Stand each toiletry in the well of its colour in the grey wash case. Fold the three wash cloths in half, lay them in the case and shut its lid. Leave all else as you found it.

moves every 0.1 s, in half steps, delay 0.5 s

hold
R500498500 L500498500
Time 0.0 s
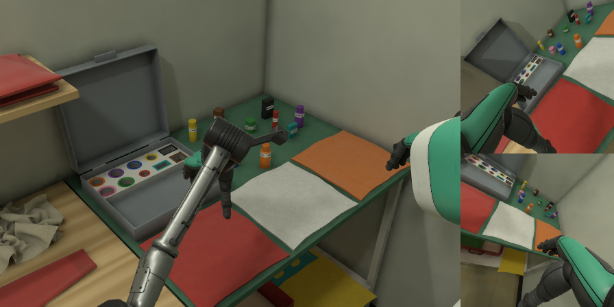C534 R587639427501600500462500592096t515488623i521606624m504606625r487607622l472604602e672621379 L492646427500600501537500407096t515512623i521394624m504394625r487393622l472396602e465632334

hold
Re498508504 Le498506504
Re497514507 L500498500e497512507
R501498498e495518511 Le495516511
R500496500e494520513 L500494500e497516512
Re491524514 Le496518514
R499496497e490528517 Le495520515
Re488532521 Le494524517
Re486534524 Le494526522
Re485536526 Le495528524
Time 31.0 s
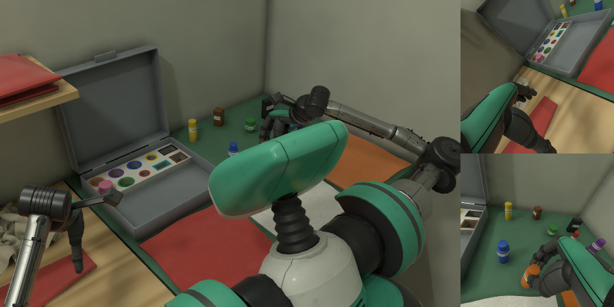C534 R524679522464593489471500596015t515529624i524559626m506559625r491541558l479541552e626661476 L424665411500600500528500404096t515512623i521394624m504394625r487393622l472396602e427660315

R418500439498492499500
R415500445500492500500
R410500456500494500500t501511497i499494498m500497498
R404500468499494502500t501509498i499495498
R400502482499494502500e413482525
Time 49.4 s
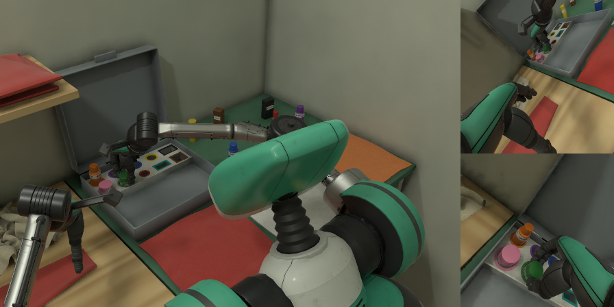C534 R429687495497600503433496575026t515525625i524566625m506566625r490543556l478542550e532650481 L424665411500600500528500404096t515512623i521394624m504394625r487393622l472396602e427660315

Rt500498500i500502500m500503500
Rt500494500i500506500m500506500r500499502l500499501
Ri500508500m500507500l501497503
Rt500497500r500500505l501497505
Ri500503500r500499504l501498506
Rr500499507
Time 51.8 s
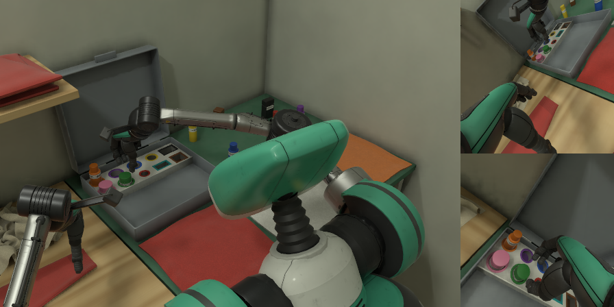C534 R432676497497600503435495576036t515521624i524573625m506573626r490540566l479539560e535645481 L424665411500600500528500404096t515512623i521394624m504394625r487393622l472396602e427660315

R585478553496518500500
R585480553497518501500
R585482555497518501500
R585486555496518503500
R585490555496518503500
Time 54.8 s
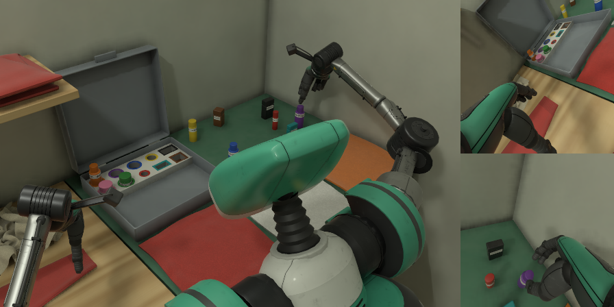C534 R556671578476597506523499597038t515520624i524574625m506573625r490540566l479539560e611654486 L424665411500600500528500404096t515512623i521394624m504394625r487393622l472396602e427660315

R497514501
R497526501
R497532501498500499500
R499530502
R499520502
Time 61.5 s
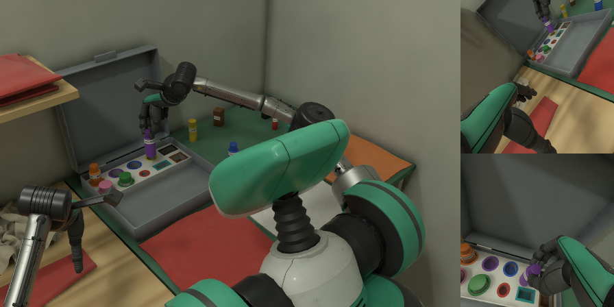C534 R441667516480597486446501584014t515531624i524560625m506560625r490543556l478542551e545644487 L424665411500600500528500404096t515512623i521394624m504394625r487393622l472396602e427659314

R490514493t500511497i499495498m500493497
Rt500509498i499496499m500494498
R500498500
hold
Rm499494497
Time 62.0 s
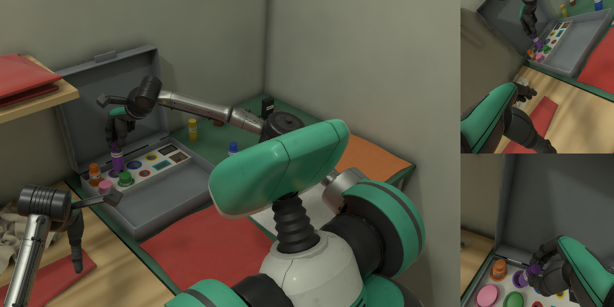C534 R422670505479597488444498583014t515531624i524560625m506560625r490543556l478542551e528645476 L424665411500600500528500404096t515512623i521394624m504394625r487393622l472396602e427659314

R500500500503500499500
R501502498509500495500
R499502497511500496500
R499502497
R500504500
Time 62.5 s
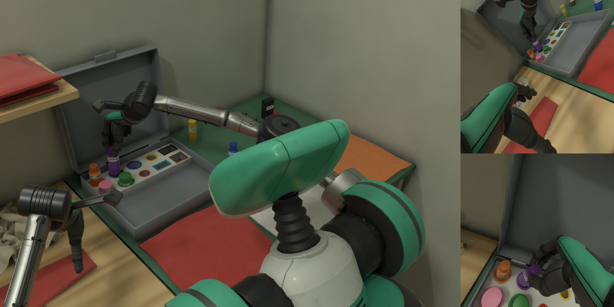C534 R420672504479597489444497583014t515530624i524560625m506560625r490543556l478542551e527646475 L424665411500600500528500404096t515512623i521394624m504394625r487393622l472396602e427659314

R500506500
R500508500
R501512498
R502514501
R502516501
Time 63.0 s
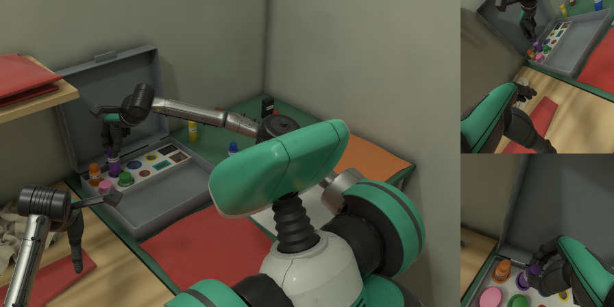C534 R420673504480598494444494583014t515530624i524559625m506560625r490543556l478542551e526645475 L424665411500600500528500404096t515512623i521394624m504394625r487393622l472396602e427659314

R500514500
R501514498
R501510498
hold
R500500500
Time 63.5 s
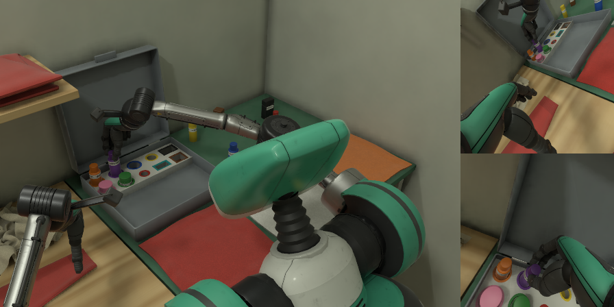C534 R420675504480598494444494583014t515530624i524559625m506560625r490543556l478542551e527647476 L424665411500600500528500404096t515512623i521394624m504394625r487393622l472396602e427659314

hold
hold
hold
Rt500505499i499498499m500497499
Rt501500500i500499500m500499500
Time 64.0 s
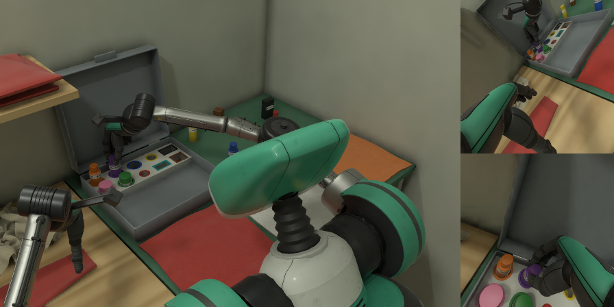C534 R420679504481598494444494583014t515530624i524560625m506560625r490543556l478542551e527648477 L424665411500600500528500404096t515512623i521394624m504394625r487393622l472396602e427659314

Rt500499500i500501500m500501500
Rt500499500i500502500m500502500
Rt500498500i500503500m500503500
Rt500497500i500503500m500503500
Rt500493500i500509500m500508500r500498503l500499503
Rt500496500m500508500r500497504
Rr500498507l501498506
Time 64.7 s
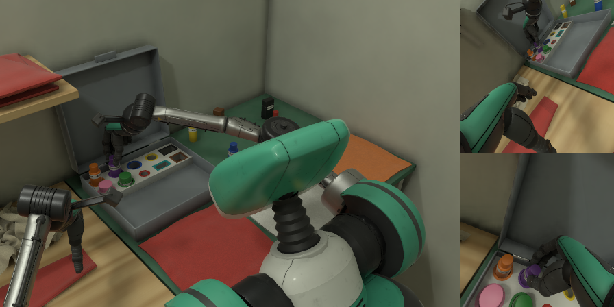C534 R420679504481598494444494583017t516528625i524560626m506560625r490543556l478542551e527648476 L424665411500600500528500404096t515512623i521394624m504394625r487393622l472396602e427659314

Rm501502500l501499503
Rr500499503l500500503
Rr500500502l500500502
Rr500500502
Rr500500502
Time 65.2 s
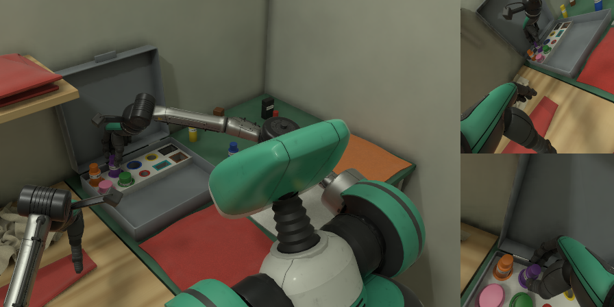C534 R420679504480598494444494583031t515523625i524569625m506568625r490541558l478541553e527648476 L424665411500600500528500404096t515512623i521394624m504394625r487393622l472396602e427659314

Rl501500501
Rr500500501
hold
R502494501m500501500l500499501
R502484501
R504466502
R508444502
R530442512501502498500
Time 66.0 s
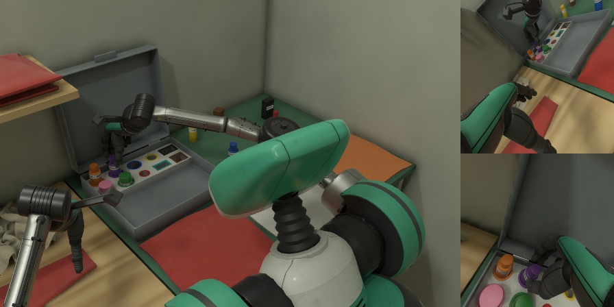C534 R420679504481598494444494583033t515523625i524571625m507570625r490540566l479540559e527648476 L424665411500600500528500404096t515512623i521394624m504394625r487393622l472396602e427659314

R561458526500506496500
R586478538498510495500
R595486542497510496500
R595490542497510496500
R595492542498510495500
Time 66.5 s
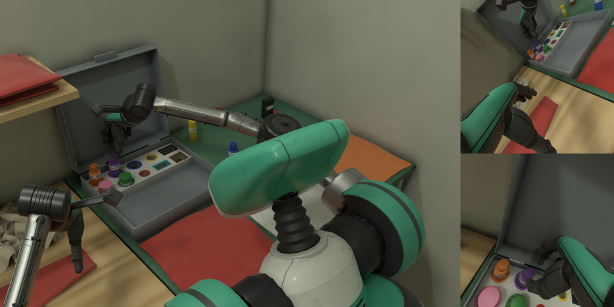C534 R421670505480598494444494583033t515523625i524571625m507571625r490540566l479539560e527645475 L424665411500600500528500404096t515512623i521394624m504394625r487393622l472396602e427659314

R593492542498510495500
R595492542498510495500
R594492544500508496500
R593494546500508496500
R591496547498508495500e570500511
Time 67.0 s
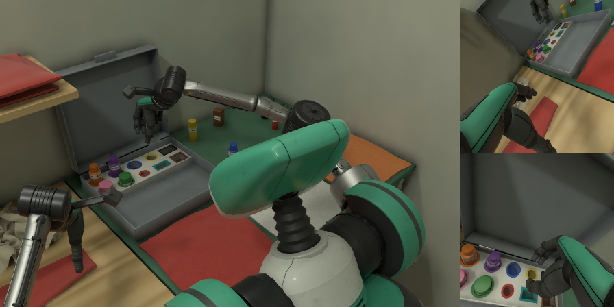C534 R443666515483598494452497587033t515523625i524571625m507571625r490540566l479539560e544642486 L424665411500600500528500404096t515512623i521394624m504394625r487393622l472396602e427659314

R589498551498508495500e567502507
R587500554501508494500e562506505
R586504558501508494500e554508503
R583500559503508495500
R583502559503508495500
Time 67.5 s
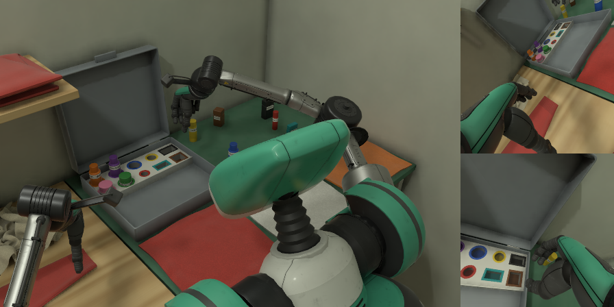C534 R467664526486599495459499591033t515523625i524571625m507571625r490540566l479539560e564643492 L424665411500600500528500404096t515512623i521394624m504394625r487393622l472396602e427659314

R582506561503508493500
R581506562503508495500
R581506562503508495500
R582504561503508495500
R582504561503508495500
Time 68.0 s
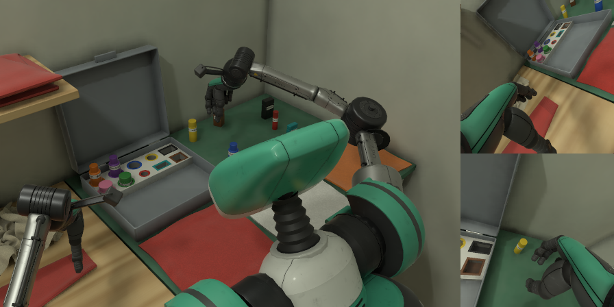C534 R490664540490599497465500594033t515523625i524571625m507571625r490540566l479539560e579644493 L424665411500600500528500404096t515512623i521394624m504394625r487393622l472396602e427659315

R582504561503508495500
R581506562503508495500
R579508562503508493500
R574516555503508495500
R561530544502506496500
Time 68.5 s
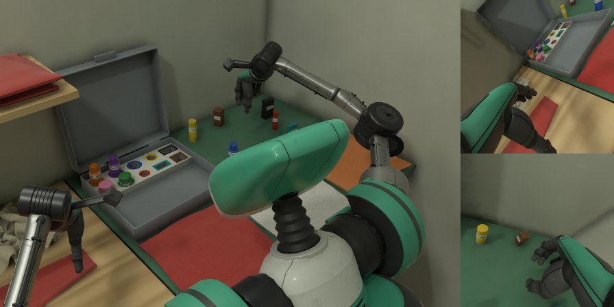C534 R511666557495600499472499596033t515523625i524571625m507571625r490540566l479539560e590647493 L424665411500600500528500404096t515512623i521394624m504394625r487393622l472396602e427659314

R541536530e516506499
R518534513501502498500
R505520503
hold
hold
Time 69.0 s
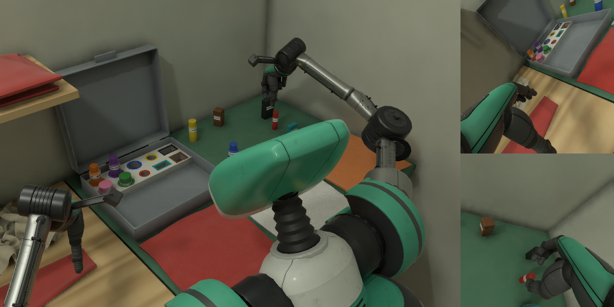C534 R532669572499600501479499598033t515523625i524571625m507571625r490540566l479539560e595649492 L424665411500600500528500404096t515512623i521394624m504394625r487393622l472396602e427659314

hold
hold
R498506499
R498514499
R500528500
R500534500498500499500
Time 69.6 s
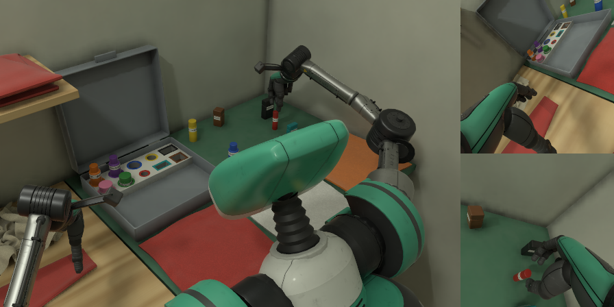C534 R536675574500600501480499598033t515523625i524571625m507571625r490540566l479539560e598651491 L424665411500600500528500404096t515512623i521394624m504394625r487393622l472396602e427660315

R502532501
R500520500
R501510498
hold
hold
hold
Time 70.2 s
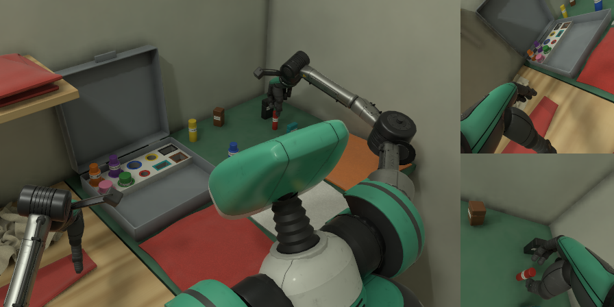C534 R535680574501600501480500598033t515523625i524571625m507571625r490540566l479539560e599652491 L424665411500600500528500404096t515512623i521394624m504394625r487393622l472396602e427660315

Rt500507500i500494500m500495500
hold
Ri500494500m500495500
Rt500505500i500494500m500495500
Rt499505500i500494500m500495500
Rt499505500i500494500m500495500
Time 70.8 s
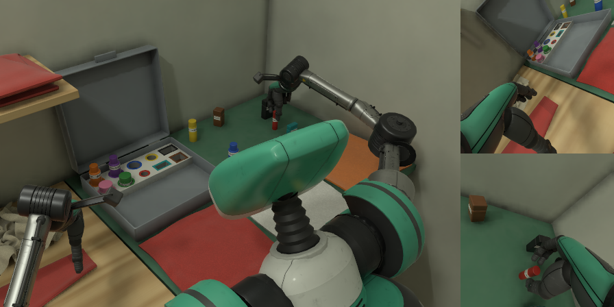C534 R535683574501600500480500598033t515523625i524571625m507571625r490540566l479539560e599653491 L424665411500600500528500404096t515512623i521394624m504394625r487393622l472396602e427660315

Rt500506500i500494500m500495500
Rt500501500i499497500m500495500
Rt501505498i499498499m500499499
Rt501511496i499496498m499497498r500500498l500501498
Rt502516494i499494497m499496497r500500497l501500497
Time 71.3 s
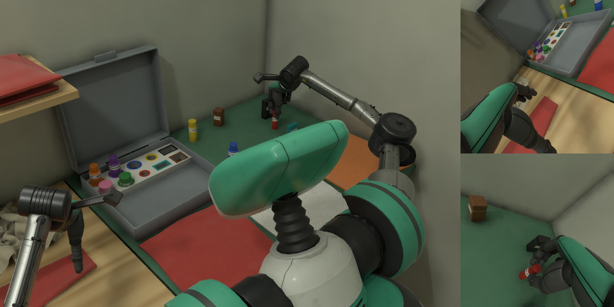C534 R535683574501600500480500598014t515532625i524560626m507563625r490540566l479539560e599653491 L424665411500600500528500404096t515512623i521394624m504394625r487393622l472396602e427660315

Rt501515495m500494497l501501497
Rt501513496i498493498r500500497l501501497
Rr500500497
Rl500500498
Rr500500497l500500498
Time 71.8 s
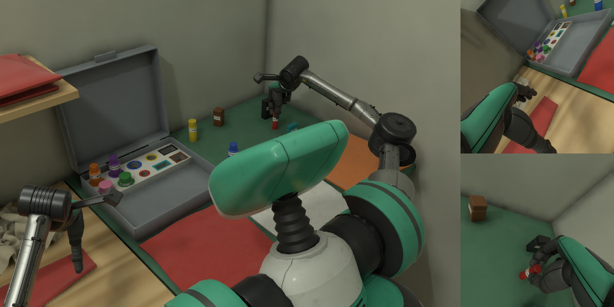C534 R535683574501600500480500598010t515534624i524558626m506561625r490540565l478539559e599653491 L424665411500600500528500404096t515512623i521394624m504394625r487393622l472396602e427660315

hold
R500494500r500501497l500501498
R500484500
R500464500
R501444498r500501499l500501498
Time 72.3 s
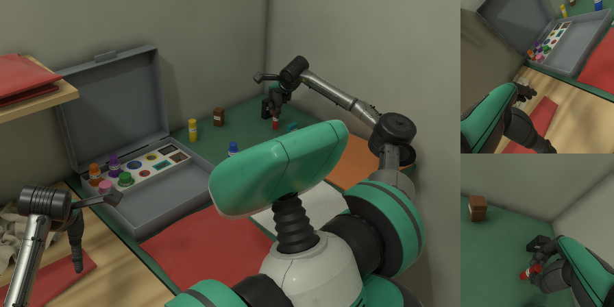C534 R535683574501600500480500598009t514535624i524558626m507561625r490540561l479540555e599653491 L424665411500600500528500404096t515512623i521394624m504394625r487393622l472396602e427660315

R487432490500498500500
R463436471500494500500
R441454457500492500500r499501499
R428478446500490500500
R421494443500488500500
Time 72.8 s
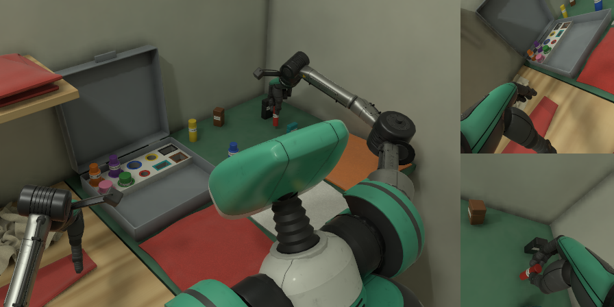C534 R535679575501600500480500598009t514535624i524558626m507561625r490541557l478541552e598652492 L424665411500600500528500404096t515512623i521394624m504394625r487393622l472396602e427660315

R419500442500488500500
R420500440500488500500e474488503
R420498440500488500500
R420498440499488502500
R420500440497490501500
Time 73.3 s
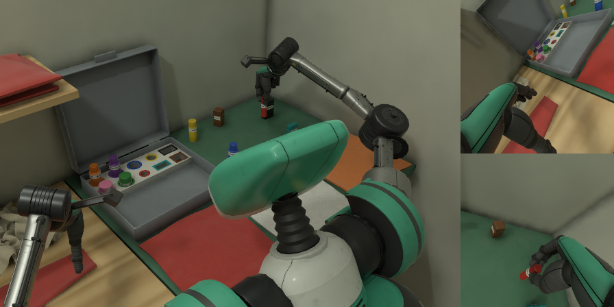C534 R523667565501600501474500597009t514535624i524558626m507561625r490542556l478542551e593648492 L424665411500600500528500404096t515512623i521394624m504394625r487393622l472396602e427660315

R420500440498490499500
R418498439500488500500
R420498440500488500500
R419500442499488502500
R419500442499488502500e445486494
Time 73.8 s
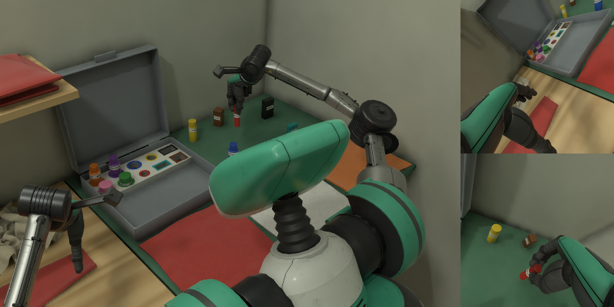C534 R501667550500600501464499593009t514535624i524558626m507561625r490542556l478542551e586646493 L424665411500600500528500404096t515512623i521394624m504394625r487393622l472396602e427659315

R420500440502486501500
R421500437504486502500
R423504437503486504500
R423504437503486504500
R423504437505486503500
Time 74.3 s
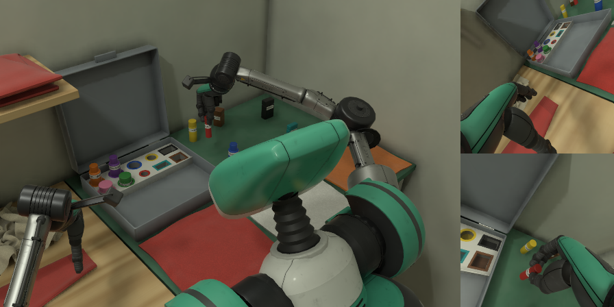C534 R480667535500600500454500589009t514535624i524558626m507561625r490542556l478542551e573644494 L424665411500600500528500404096t515512623i521394624m504394625r487393622l472396602e427659315

R424506436505486503500
R424506436505486503500
R429510440505486504500
R438516449505488504500
R458520463504492502500
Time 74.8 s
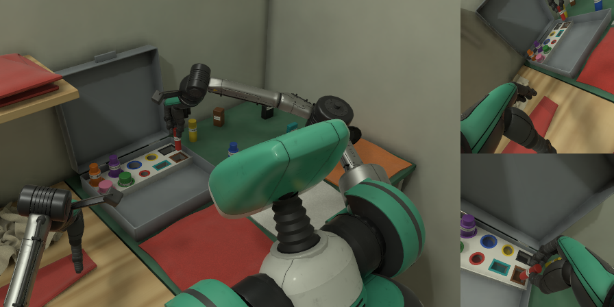C534 R460668519499600503444497583009t514535624i524558626m507561625r490542556l478542551e559642491 L424665411500600500528500404096t515512623i521394624m504394625r487393622l472396602e427659315

R478522481502496501500
R494516495
R501508498
hold
hold
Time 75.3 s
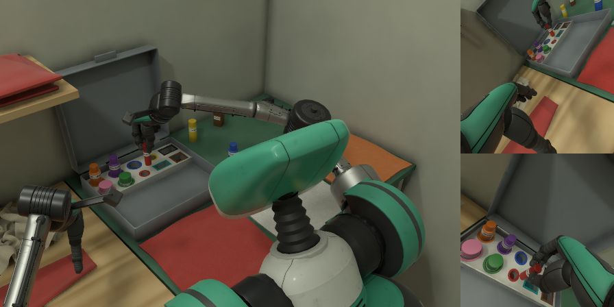C534 R441671504496600507434492575009t514535624i524558626m507561625r490542556l478542551e545642486 L424665411500600500528500404096t515512623i521394624m504394625r487393622l472396602e427659315

R500500500
hold
hold
R500500500
hold
hold
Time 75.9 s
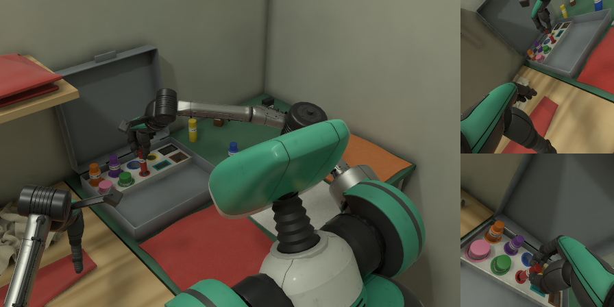C534 R440674503496600507434492574009t514535624i524558626m507561625r490542556l478542551e543643486 L424665411500600500528500404096t515512623i521394624m504394625r487393622l472396602e427659314

R502504501499500502500
R501506503498500504500
R501508503
R501506503
R502506501
R502506501
R500510500
R500512500
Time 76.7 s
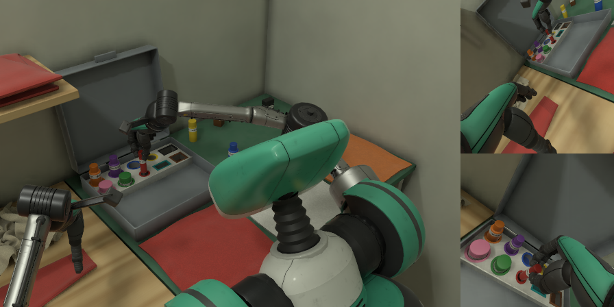C534 R440675503495600507434492574009t514535624i524558626m507561625r490542556l478542551e543644486 L424665411500600500528500404096t515512623i521394624m504394625r487393622l472396602e427659314

R500514500
R500514500
R501514498t502512496i499493497m499493497r500501500
R501512498
R501508498
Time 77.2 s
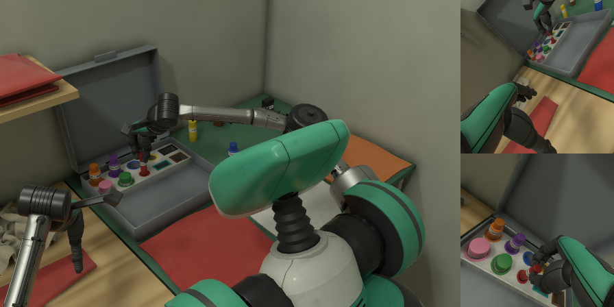C534 R440678504495600507434491575009t514535624i524558626m507561625r490542556l478542551e544645487 L424665411500600500528500404096t515512623i521394624m504394625r487393622l472396602e427659314

R500504500
R502502501
hold
hold
hold
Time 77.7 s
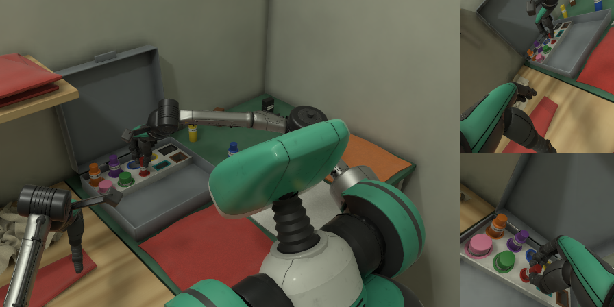C534 R440681504495600507434491574009t514535624i524557625m506561625r490543556l478542551e544646487 L424665411500600500528500404096t515512623i521394624m504394625r487393622l472396602e427659314

hold
hold
R501496498
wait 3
Rt501509498i499495499m500496499
Rt500503499i500498499m500498499
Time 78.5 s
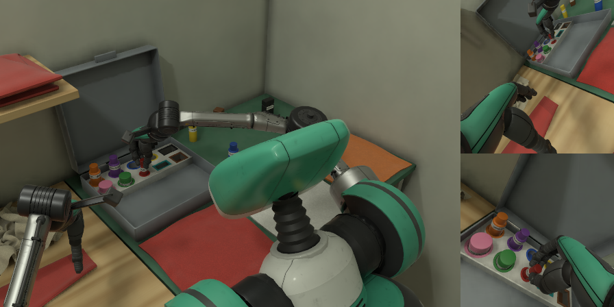C534 R440682504495600507434492574009t515535624i524557625m506561625r490543556l478542551e544647487 L424665411500600500528500404096t515512623i521394624m504394625r487393622l472396602e427659314

Rt500499500i500501500m500501500
Rt500499500m500501500
Rt500499500i500502500m500502500
Rt500498500i500503500m500502500
Rt500494500i500508500m500506500r500499501l500499501
Rt501491500i500510500m500509500r500498504
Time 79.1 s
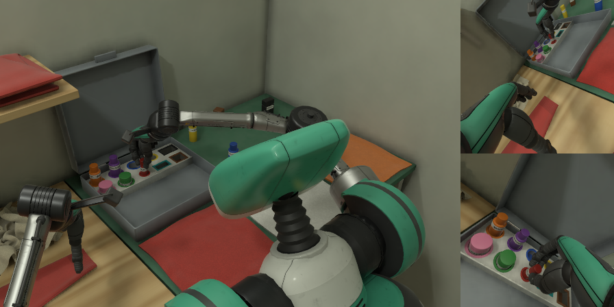C534 R440682504495600507434491574010t514534624i525558625m506561625r490543556l478542551e544647487 L424665411500600500528500404096t515512623i521394624m504394625r487393622l472396602e427659314

R500500500i499508500m500506500r500499503l501498505
Rr500499507l501499504
Rr500499505l501499506
Rr500499505
Rr500500502l500499503
Rr500500502
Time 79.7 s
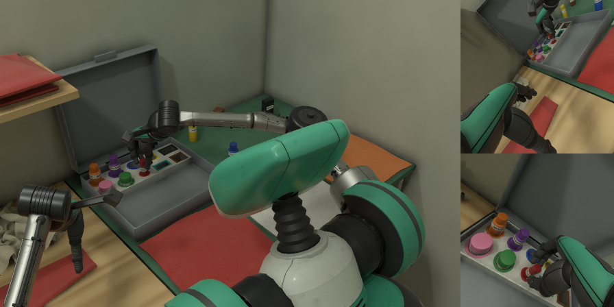C534 R440682503495600507434491574024t514527625i524566625m506568625r490542558l478541551e544647487 L424665411500600500528500404096t515512623i521394624m504394625r487393622l472396602e427659314

Rr500500501l500500501
hold
hold
R501488498t500497500i500503500m500503500
R501476498
